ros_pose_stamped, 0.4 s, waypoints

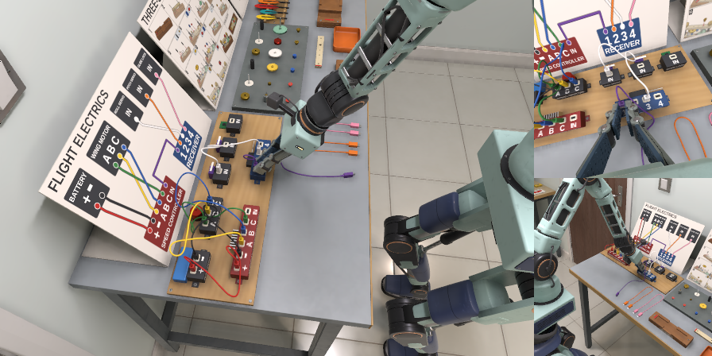R 565 -55 56, 54 0 -84, 0 -100 0, 11. Base. Camera 478 473 764, 8 -57 -82, -99 -13 -1
pose: {position: {x: 0.5648, y: -0.0549, z: 0.0561}, orientation: {x: 0.960, y: 0.000, z: 0.281, w: 0.002}}
gripper: {position: 0.0109}
base: {forward: 0.0000, left: 0.0000, turn_left: 0.000}

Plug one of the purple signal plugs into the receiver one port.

pose: {position: {x: 0.5647, y: -0.0549, z: 0.0560}, orientation: {x: 0.960, y: 0.000, z: 0.279, w: 0.003}}
gripper: {position: 0.0261}
base: {forward: 0.0001, left: 0.0000, turn_left: 0.000}
